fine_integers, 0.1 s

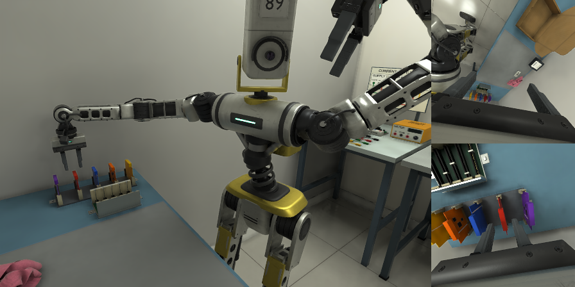R 424 -593 133, -1 0 -100, 98 -19 -1, 38. L 213 265 547, 31 -23 -92, 94 19 27, 110. Base. Camera 720 447 561, -69 -64 -33, -69 73 1
42351,-59345,13281,-24196,-19911,61,3818,21342,26544,54723,17794,20853,384,11000,0,0,0

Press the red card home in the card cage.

42351,-59346,10381,-24199,-19908,51,3818,21360,26554,54700,17795,20853,384,11000,-20,2,0
